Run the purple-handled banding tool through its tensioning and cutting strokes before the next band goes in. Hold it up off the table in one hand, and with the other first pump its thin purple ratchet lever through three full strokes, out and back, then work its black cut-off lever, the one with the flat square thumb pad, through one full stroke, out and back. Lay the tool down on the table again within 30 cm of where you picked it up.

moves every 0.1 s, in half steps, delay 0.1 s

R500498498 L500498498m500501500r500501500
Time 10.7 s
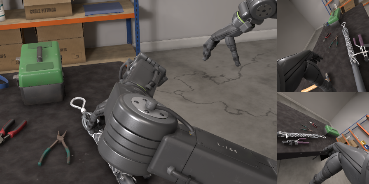C526 R553629547500600500417500556081t513490603i518589604m503590605r489590602l476588586e647599537 L479643476500600500583500444080t513510603i518411604m503410605r489410602l476412586e493590386

R492506498500498500500t500506501i500494501m500494500r500494500l500496502 L500496496502498498500t500494501i500506501m500506500r500506500l500504502
R476518497500494500500t500511501i500489501m500488500r500488500l500491504e479502509 L500494496504494492500t500489501i500511501m500512500r500512500l500509504
R456532495500490502500t500511501i500487501m500488500r500488500e463500512 L498490496509490485500t500489501i500513501m500512500r500512500
R436546496500486502500t500512500i500489500m500488500r500489500e449504517 L498486498513484479500t500488500i500511500m500512500r500512500
R420558495500482504500t500511500i500489500m500488500r500488500l500493503e437504518 L496482498516480473500t500488500i500511500m500512500r500512500l501507503
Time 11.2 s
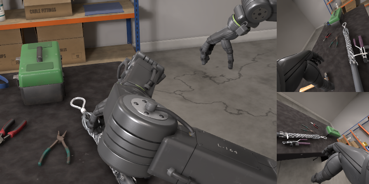C526 R549632547500600500416500554065t513500605i518577606m503578605r490578602l476580589e644599538 L479642476505600503584498446064t513500605i518423606m503422605r490422602l476420589e493591386

R410568495500480504500t500512500i500489500m500488500r500488500l501489502 L496478498518476469500t500488500i500511500m500512500r500512500l501511502
R406572494500478506500t500504500i500499500m500499500r500494500l501491502 L496478498520474467500t500488500i500511500m500512500r500512500l500516502
R406574494500476506500t501515498i500494499m500497499r500495500l500492500 L496478498522474465500t500499500i500501500m500501500r500505500l500509500
R408574494500476506500t500503500i500496500m500496500r500497500l500498500 L496480498522474465500t500490498i500504499m500502499r500505500l500506500
R412572495500476506500t500503500m500495500l500497500 L494480500522474465500t500499500i500504500m500503500l500500499
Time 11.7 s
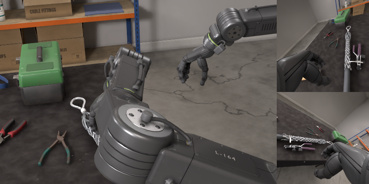C526 R531645546498600499409499541039t513516604i518566605m503568605r490566602l477568592e631599541 L479638477524595518590485459038t513486605i518435606m503436605r490437602l477436592e492593383

R416570497500476506500t500502500i500498500m500499500l500498500 L494482502520474465500t500496500i500505500l500503500
R420568497500476506500t501514497i500492498m500497499e420518503 L496482502520474463500i500501500m500500501
R424566495500476506500t500499500i500500499m500499500 L496484504520474463500t501486497i500506498m500503499
R428564496500476506500i500502500 L498484506522474463500t500499500i500501500m500501500
R432562496500476506500 L498486506522472465500t500495499i500504500m500503499
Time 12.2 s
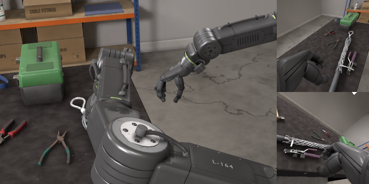C526 R515659546496600497403497526027t513522603i518560604m503563605r490564602l477565592e615602542 L478634478541584537591468472023t513477603i518442604m503439605r490440602l477439592e491596379

R436560498500476506500i500502501 L498488506522472465500t499506501i500498501m500500501e495514490
R440558498500478506500 L498488508520474465500e497512490
R444558497500478506500 L497490510520474465500
R448556497502478508500 L495490510520474463500
R452554497500476506500 L495492512522474463500i500499500m500500499
